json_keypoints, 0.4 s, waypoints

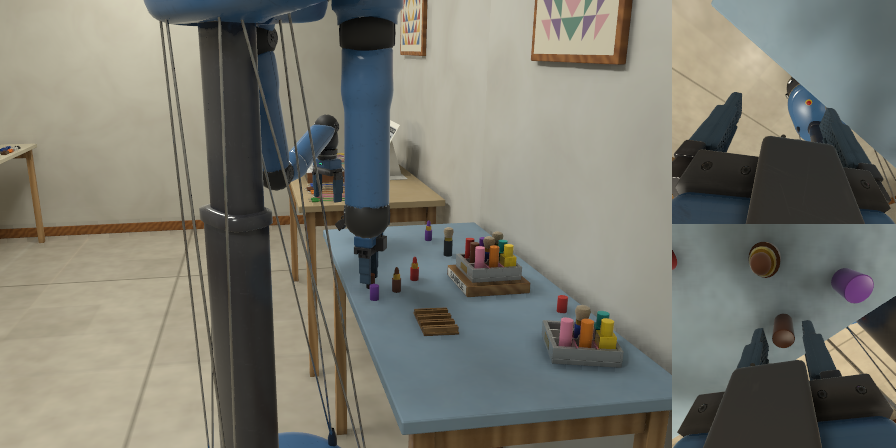R 267 -7 33, 0 0 -100, -88 -47 0, 42. L 424 375 162, 0 0 -100, 0 -100 0, 94. Base. Camera -768 -1193 625, 59 76 -27, 79 -62 -1
{"right": {"points": [267.4, -6.4, 152.8, 294.8, 7.9, 32.7, 239.9, -21.3, 32.8]}, "left": {"points": [423.7, 375.1, 282.4, 423.7, 318.1, 162.4, 423.7, 432.1, 162.4]}, "base": [0.0, 0.0, 0.000]}

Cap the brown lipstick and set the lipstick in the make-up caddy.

{"right": {"points": [267.2, -6.6, 151.9, 282.5, 1.5, 31.9, 252.1, -14.7, 31.9]}, "left": {"points": [423.8, 375.3, 282.3, 423.8, 318.2, 162.3, 423.7, 432.2, 162.3]}}
